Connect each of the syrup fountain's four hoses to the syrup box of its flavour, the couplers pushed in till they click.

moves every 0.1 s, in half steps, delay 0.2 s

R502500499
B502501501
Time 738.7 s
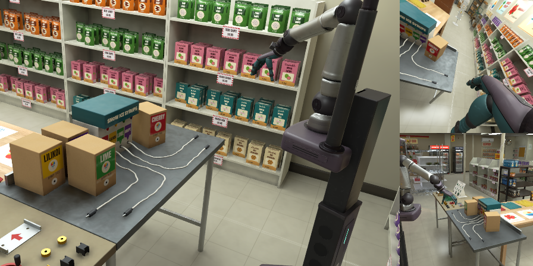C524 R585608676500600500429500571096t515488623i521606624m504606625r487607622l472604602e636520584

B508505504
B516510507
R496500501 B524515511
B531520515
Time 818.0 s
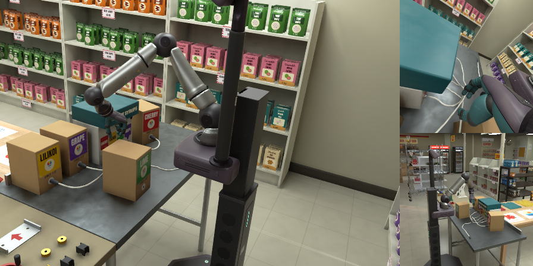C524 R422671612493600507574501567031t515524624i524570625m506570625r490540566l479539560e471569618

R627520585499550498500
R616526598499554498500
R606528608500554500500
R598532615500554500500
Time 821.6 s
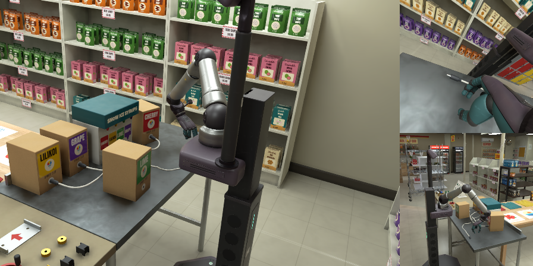C524 R509708690506600507572500431031t515524624i524570625m506570625r490540566l479539560e522590658

B473500500
B490500500
hold
hold
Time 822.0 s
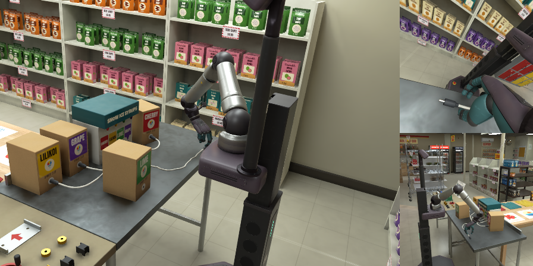C524 R524708682506600507572500431031t515524624i524570625m506570625r490540566l479539560e534591652

hold
hold
hold
hold
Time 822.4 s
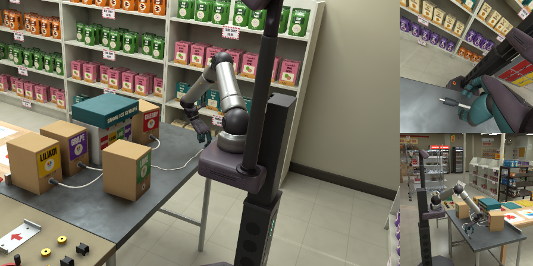C524 R522708683506600506572500431031t515524624i524570625m506570625r490540566l479539560e533591652

hold
R502500499
R507512508
R513526515500502500500
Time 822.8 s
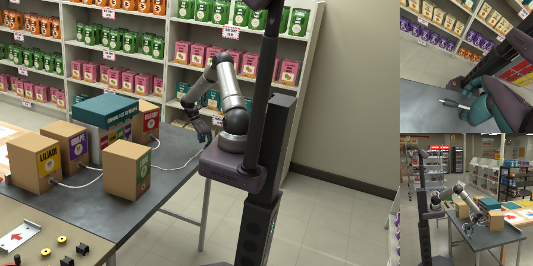C524 R522708683506600507572500431031t515524624i524570625m506570625r490540566l479539560e533591652

R515536519
R514540517
R510534510502500499500
R506528503
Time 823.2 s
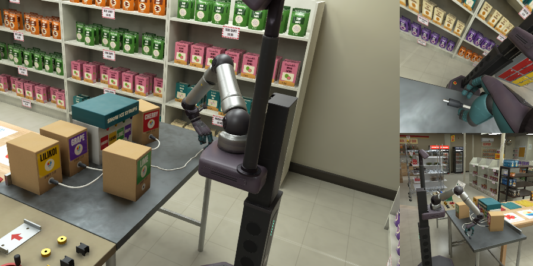C524 R524712686506600506572500430031t515524624i524570625m506570625r490540566l479539560e533594654

R501516497
hold
R499504498
hold
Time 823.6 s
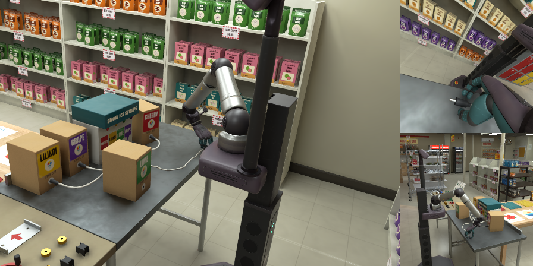C524 R525717687507600507572500430031t515524624i524570625m506570625r490540566l479539560e533599656

hold
Rt500505500i500495500m500496501
hold
Ri500495500
Rt500504500i500495500m500496500
